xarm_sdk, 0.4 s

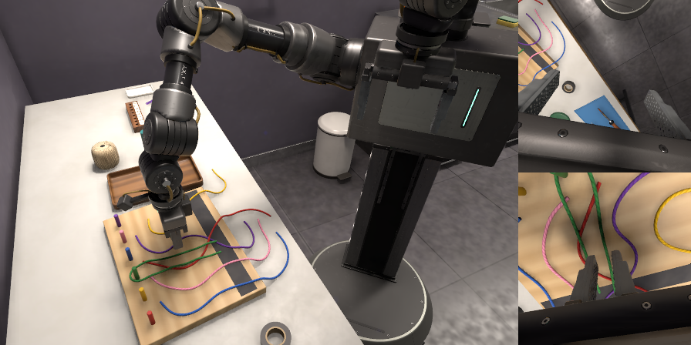R 525 -477 80, 0 0 -100, -72 -70 0, 19. L 379 -76 409, 0 0 -100, 0 100 0, 110. Camera 969 -103 743, -71 -27 -64, -36 93 0
right.set_servo_cartesian([525.3, -477.4, 80.4, -179.8, 0.0, -45.8])
right.set_gripper_position(149)
left.set_servo_cartesian([379.2, -76.3, 408.9, 180.0, 0.0, -180.0])
left.set_gripper_position(850)

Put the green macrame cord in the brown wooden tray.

right.set_servo_cartesian([525.4, -476.7, 43.1, -179.9, 0.1, -45.0])
left.set_servo_cartesian([379.5, -76.8, 408.8, 180.0, 0.0, -180.0])
